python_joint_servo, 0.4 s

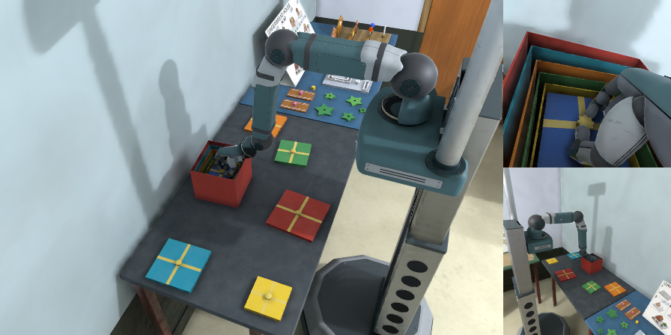R joints -1 80 95 -40 32, 619 41 78, 20 32 -93, 91 -40 5, 7, tips 18 31 106, 18 61 108, 6 45 63. Torso joints 905. Base. Camera 55 996 1213, 30 -64 -71, -92 -38 -4
arm.servo_j([-0.018, 1.401, 1.652, -0.698, 0.556])
arm.gripper.move(0.007)
arm.move_thumb(0.018, 0.031, 0.106)
arm.move_index(0.018, 0.061, 0.108)
arm.move_middle(0.006, 0.045, 0.063)
torso.move(0.905)
base.move(0.000, 0.000, 0.000)

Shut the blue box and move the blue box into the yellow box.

arm.servo_j([-0.019, 1.371, 1.680, -0.694, 0.556])
arm.gripper.move(0.015)
arm.move_thumb(0.018, 0.025, 0.108)
arm.move_index(0.018, 0.066, 0.109)
